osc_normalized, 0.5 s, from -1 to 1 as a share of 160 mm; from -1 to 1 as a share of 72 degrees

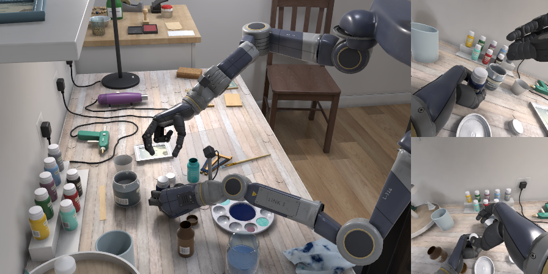R 650 -34 182, 20 67 -71, 97 -22 7, 44, tips 15 17 124, 23 76 125, 6 76 125, -10 40 66, -21 39 60. L 670 -28 44, 42 -73 -53, -88 -46 -7, 0, tips 19 -39 121, 22 -50 122, 6 -51 122, -11 -44 55, -22 -42 51. Camera 693 848 768, -14 -84 -53, -99 16 2

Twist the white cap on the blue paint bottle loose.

[0.027, 0.102, -0.152, -0.255, 0.031, 0.100, 0.08, 0.000, 0.000, 0.000, 0.000, 0.000, 0.000, 0.000, 0.000, 0.000, 0.000, 0.000, 0.000, 0.000, 0.000, 0.000, 0.003, 0.003, -0.088, 0.000, 0.000, 0.000, 1.00, 0.000, 0.000, 0.000, 0.000, 0.000, 0.000, 0.000, 0.000, 0.000, 0.000, 0.000, 0.000, 0.000, 0.000, 0.000]
